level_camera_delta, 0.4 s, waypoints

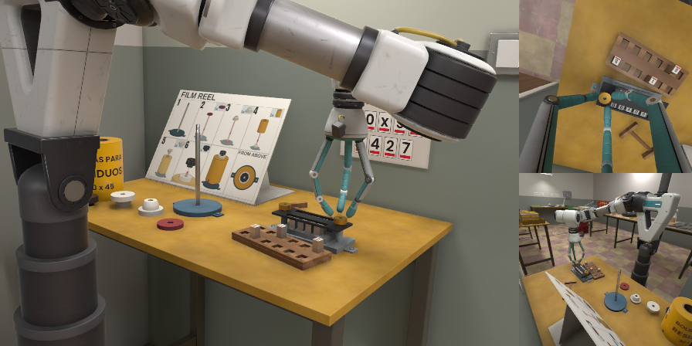R 171 283 923, 0 100 0, -64 0 77, 27, tips 0 -22 198, 19 9 199, -12 12 199. Base. Camera 1162, 1 23 97, 100 -3 0

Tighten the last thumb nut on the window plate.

R475436472500500500533t500485501i513509500m481507500 B500500500
